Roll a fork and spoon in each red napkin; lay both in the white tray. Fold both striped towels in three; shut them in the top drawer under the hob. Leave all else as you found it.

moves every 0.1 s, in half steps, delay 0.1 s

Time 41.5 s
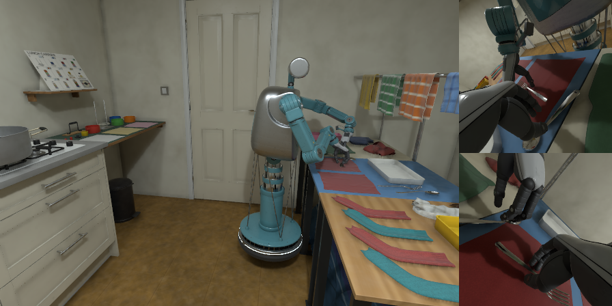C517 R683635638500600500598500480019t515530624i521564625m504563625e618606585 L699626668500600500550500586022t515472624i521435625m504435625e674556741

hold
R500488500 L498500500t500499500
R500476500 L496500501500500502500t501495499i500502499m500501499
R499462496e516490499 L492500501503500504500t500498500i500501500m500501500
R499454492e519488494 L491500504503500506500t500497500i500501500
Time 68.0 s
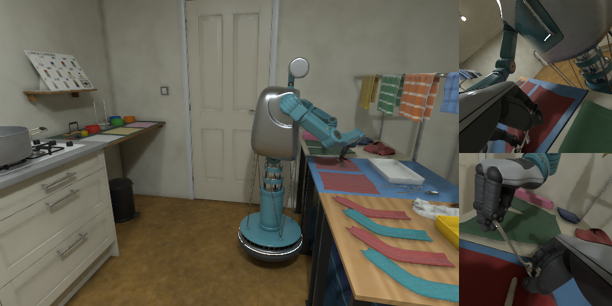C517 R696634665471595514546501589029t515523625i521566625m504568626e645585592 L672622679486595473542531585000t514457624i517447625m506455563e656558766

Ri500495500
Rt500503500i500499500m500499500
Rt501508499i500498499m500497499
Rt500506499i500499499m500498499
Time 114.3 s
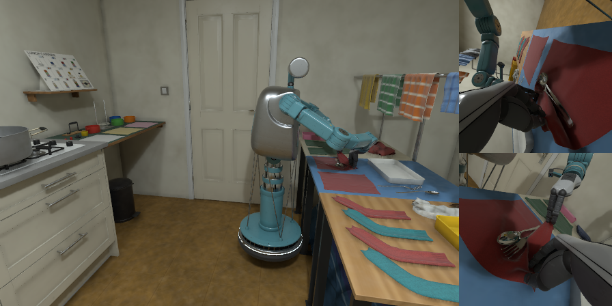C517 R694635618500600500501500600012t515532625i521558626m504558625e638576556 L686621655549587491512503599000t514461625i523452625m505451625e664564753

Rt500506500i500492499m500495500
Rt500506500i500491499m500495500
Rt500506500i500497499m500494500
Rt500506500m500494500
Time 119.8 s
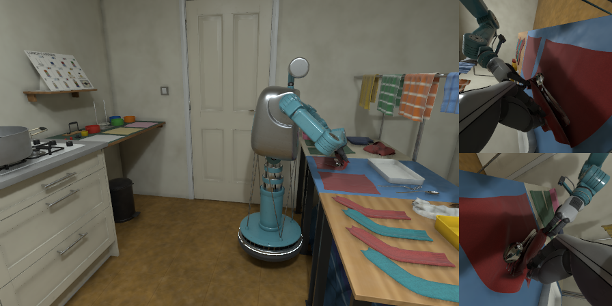C517 R680624619549587491517501598000t514541625i523550625m505546624e619578539 L683623656558581489515502599000t514461625i523452625m505451625e661569755

R488502500498502488500 L492506503499500492500
R488502502497500486500 L492506503499500492500
R488504502497500486500 L492506503499500494500
R488506502498500488500 L491508504499500494500
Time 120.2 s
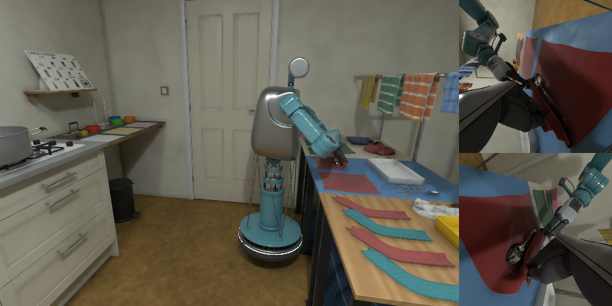C517 R678625620557582489518500598000t514541625i523550625m505546624e615581538 L682625657562577488515503599000t514461625i523452625m505451625e658571757

R488506500498500488500 L491508504499500492500
R488506500498500488500 L492508503499500492500
R488506502497500486500 L492508503499500492500
R490506502497500486500 L492508501499500492500
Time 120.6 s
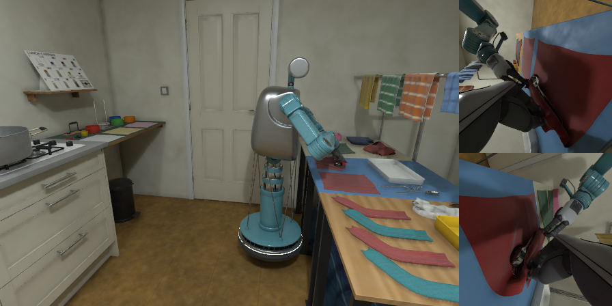C517 R676626620564576488518500598000t514541625i523550625m505547624e610584538 L680626658566574487516503599000t514461625i523452625m505451625e656574758

R490506502498500488500 L492508501499500494500
R490506502498500490500 L492508501499500494500e496506501
R492506501499500492500e490504500 L494506503e496504501
R496504499499500494500 L496504503501500496500e496504501
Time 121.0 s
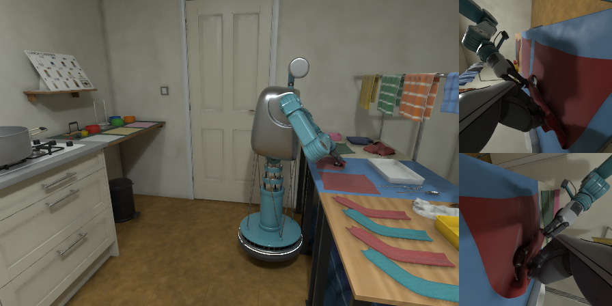C517 R674627620569571487518500598000t514541625i523550626m505547624e606587539 L679628658569571487516503599000t514461625i523452625m505451625e654576758

R498502498
hold
R500500500
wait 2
R498500500500500498500 L498502500500500498500
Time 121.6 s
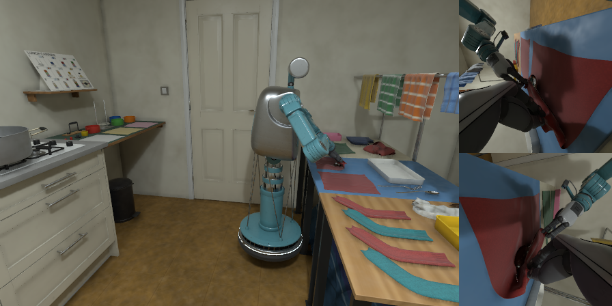C517 R674627620571569487518500598000t514541625i523550626m505547624e605587538 L679628658571570487516502599000t514461625i523452625m505451625e653577758

R494500499499500496500 L494502503499500496500
R490502500499500494500 L491502504499500494500
R487502498498500490500 L489502504499500492500
R486504499498500488500 L489504506498500490500
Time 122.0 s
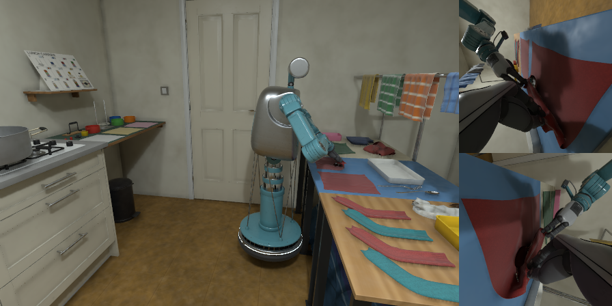C517 R673627620573567487518500598000t514541625i523550626m505547624e603587539 L678628658572568487516502599000t514461625i523452625m505451625e652578759

R484506499498500488500 L489506506498500488500
R484506499496500489500 L487506506497500486500
R484506499496500489500 L487508506498500488500
R486506499498500488500 L489508506498498488500
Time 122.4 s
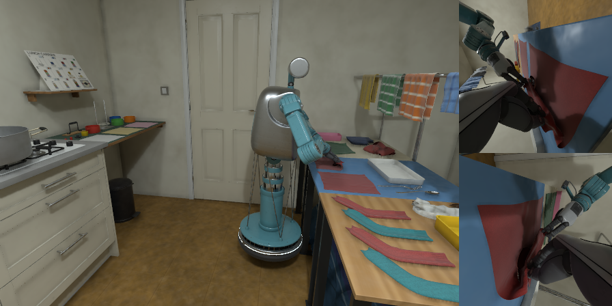C517 R670628620578561486518500598000t514541625i523550626m505547624e598590539 L675629659578561485516503599000t514460625i523451625m505450625e647581760

R486508499498502488500 L489508506498498488500
R486510499498502488500 L489508506498500488500
R484510499496500489500 L489508506498500488500
R486510499496500491500 L491508506500500488500
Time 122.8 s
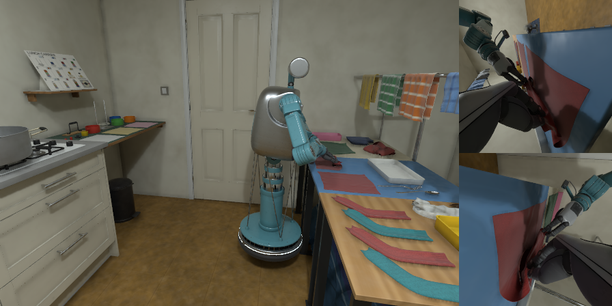C517 R667629621583554485518500598000t514541625i523550626m505547624e591592540 L673630660582555484516504599000t514460625i523451625m505450625e643584761

R487510498498500490500 L493508505500500490500
R491508498499500492500 L495508505499500492500i496513494
R493508497497500494500 L497506505499498494500
hold
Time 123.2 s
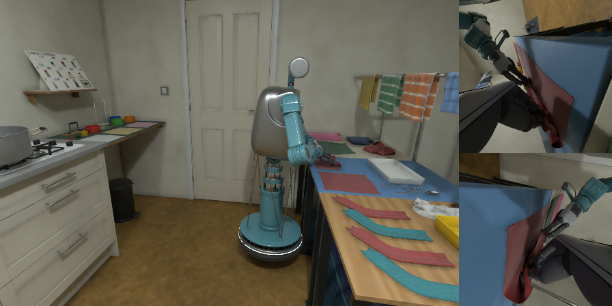C517 R664630621587548485518499598000t514542624i523551626m505547624e586594541 L671631661586548483517504598000t514460625i523451625m505450625e639586761

hold
hold
hold
hold
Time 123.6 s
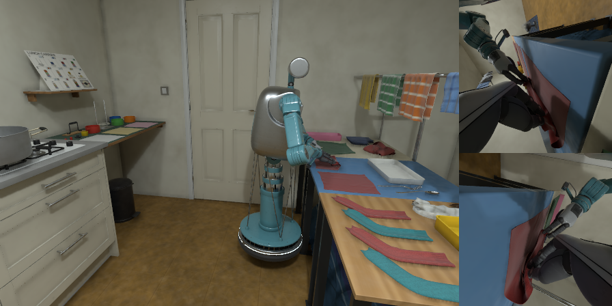C517 R664631621587546484518500598000t514542624i523551626m505547624e585594542 L670632661587547484516504599000t514459625i523450626m505450625e639587761

R500502498t503516494i497487495m500498499 L500502502t503483493i497512495m500505497
R498502498t502504497i498498498m499507500 L498502502t502495497i498501498m499496499
R498502498t501491499i498511500m499516502 L498502502t501508499i499487501m499487500
R496502501t501486500i498515500m500519503 L498502500t501513500i499484501m500487500
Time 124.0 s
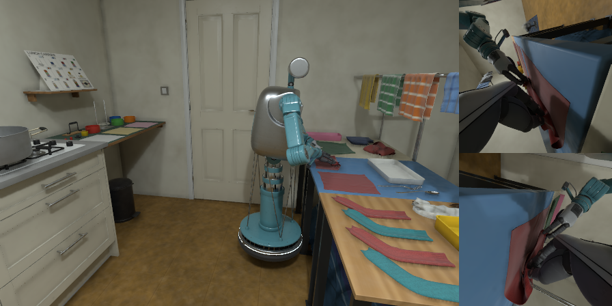C517 R663631621587546484518500598000t513541624i523551626m504550624e585594542 L670632661587547484516504599000t514459624i522447626m504447625e639587761

R496502503t502484500i498512498m500514501 L496502499t501516501i499485499m500486500
R497502505t501491501i500510499m500506500 L493502497t500509501i499493499m500493500
R496502503t500497500i500504500 Lm500497500
R496502503 L496502499i500501500
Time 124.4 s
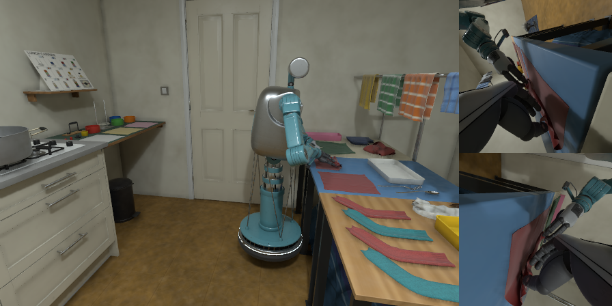C517 R663632621587546484518501598024t515527624i521565625m504566625e585595542 L669632661587547484516503599025t515473624i521433625m504433625e638587761

R496500503
R498500502 L498502498
R498500502
hold
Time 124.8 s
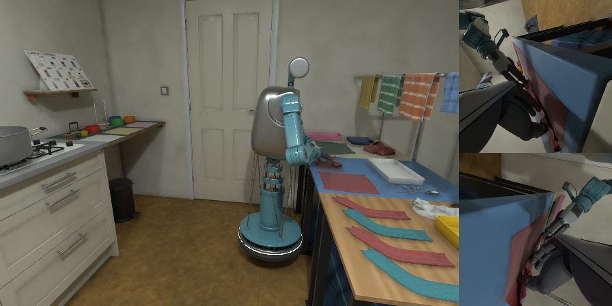C517 R662632622587546484518500598024t515527624i521566625m504566626e584595543 L669632660587547484516503599025t515473625i521434625m504433625e638588761

hold
hold
R498496500501500506500 L498494500501500506500
R496490499502500512500 L496488503502500512500
R495486497503502518500 L494484503503500518500
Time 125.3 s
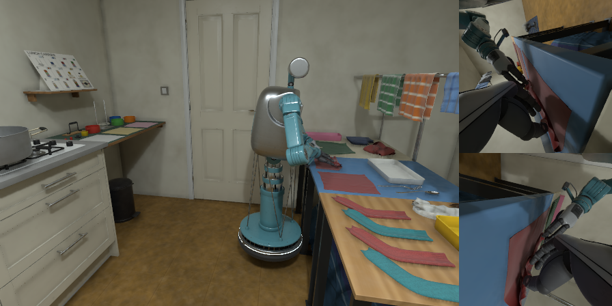C517 R662631622586549484518500598024t515527624i521566625m504566626e585595542 L668632661585550485516503599025t515473625i521434625m504433625e638587761

R495482497504502522500 L497482505504500522500
R500480498507502527500 L501478504505500526500
R504478497507502529500 L507476503503498530500
R509478494510502531500 L511476502504498532500
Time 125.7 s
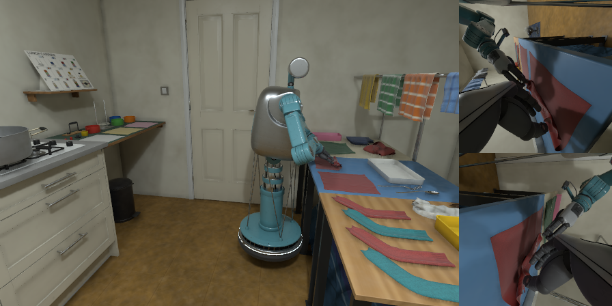C517 R661628622576563485519500598024t515527624i521566625m504566626e591592539 L668628661576564486515503599025t515473625i521434625m504433625e643583762

R511478494510502531500 L513478502504498532500e542458498
R513480494508504531500 L514478499504498532500
R513482495508504531500 L514480499504498532500
R515484495510504531500 L516482499504498532500
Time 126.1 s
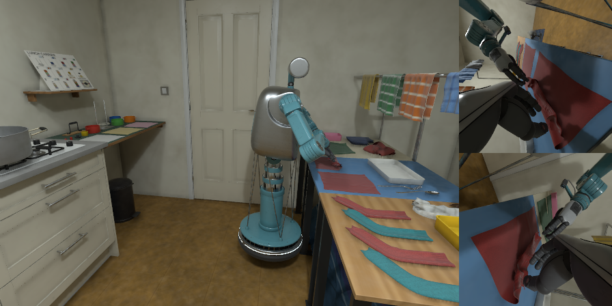C517 R662624620560579488522498598024t515527624i521566625m504566626e600586537 L670624662560580489513504599025t515473625i521434625m504433625e651575762

R517486495510504531500 L516486501504496532500
R517488493508504531500 L516490499504496532500
R515490495508504531500 L516492499504496532500
R517494495508506531500 L518494499504494532500
